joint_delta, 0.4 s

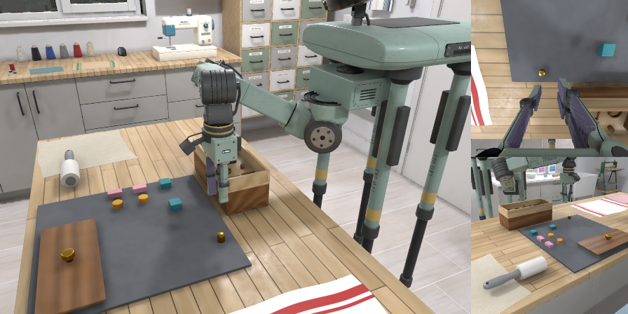R joints 37 113 -72 107 -63 100 76, 623 164 135, 0 -1 -100, 1 -100 1, 29. Torso joints 619. Base. Camera 871 840 585, -35 -82 -45, -92 39 0

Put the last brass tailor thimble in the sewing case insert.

R468475448514456454520500 B500500500
